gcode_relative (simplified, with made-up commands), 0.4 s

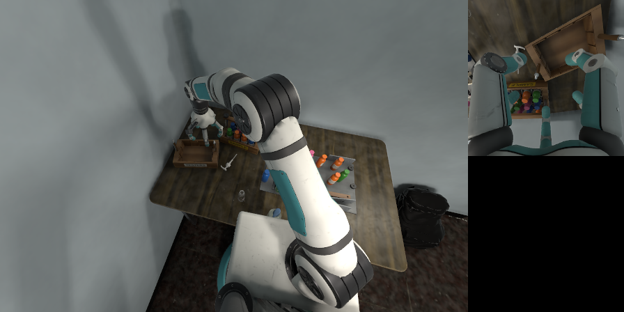R 522 440 219, 0 -1 -100, 94 35 -1, 108, tips 0 -62 147, 59 -19 147, 36 50 147, -36 50 147, -59 -19 147. Base. Camera 9 203 923, 51 10 -86, 20 -98 0

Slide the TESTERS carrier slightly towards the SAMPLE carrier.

G91 G1 X1.2 Y48.0 Z-26.5 A-0.1 B-0.2 C-8.5 S108.2
